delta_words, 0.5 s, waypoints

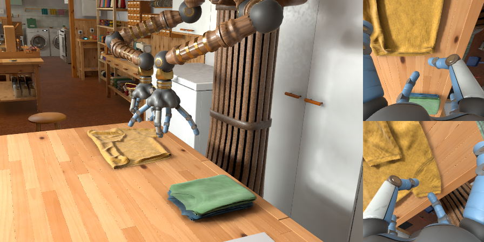R -162 506 1737, 0 100 -1, 89 0 45, 40, tips 0 -30 179, 140 0 161, 0 30 179, -140 0 161. L -59 461 1402, 0 100 0, 27 0 96, 40, tips 0 30 179, 140 0 160, 0 -30 179, -138 0 161. Base. Camera 1440, 1 28 96, 100 -3 0

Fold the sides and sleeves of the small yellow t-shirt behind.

R right 49 down 9 away 11 tipaway 0t500500500i500500500m500500500r500500500 L right 30 down 26 away 10 cw 34t500500500i499500500m500500500r498500499 B500500500
